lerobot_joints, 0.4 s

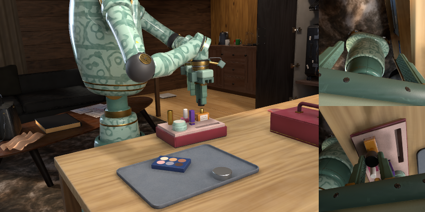R joints 20 41 -34 121 90 -131 71, 354 -246 125, 1 -1 -100, 37 -93 1, 25. L joints 58 18 -86 105 90 -112 121, 347 23 114, 0 0 -100, 0 -100 0, 110. Torso joints 370. Base. Camera 184 -1395 394, 1 97 -24, 100 -2 -5
{"right_j1.pos": 19.9, "right_j2.pos": 41.3, "right_j3.pos": -34.0, "right_j4.pos": 120.6, "right_j5.pos": 90.3, "right_j6.pos": -130.6, "right_j7.pos": 71.2, "right_grip.pos": 23, "left_j1.pos": 57.9, "left_j2.pos": 17.6, "left_j3.pos": -85.6, "left_j4.pos": 104.6, "left_j5.pos": 90.0, "left_j6.pos": -111.8, "left_j7.pos": 121.5, "left_grip.pos": 100, "t1.pos": 370.5, "forward.pos": 0.0, "left.pos": 0.0, "turn_left.pos": 0.0}

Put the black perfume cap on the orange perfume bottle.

{"right_j1.pos": 18.5, "right_j2.pos": 40.4, "right_j3.pos": -33.6, "right_j4.pos": 119.0, "right_j5.pos": 87.1, "right_j6.pos": -128.4, "right_j7.pos": 68.3, "right_grip.pos": 0, "left_j1.pos": 57.9, "left_j2.pos": 17.6, "left_j3.pos": -85.6, "left_j4.pos": 104.6, "left_j5.pos": 90.0, "left_j6.pos": -111.8, "left_j7.pos": 121.5, "left_grip.pos": 100, "t1.pos": 370.5, "forward.pos": 0.0, "left.pos": 0.0, "turn_left.pos": 0.0}
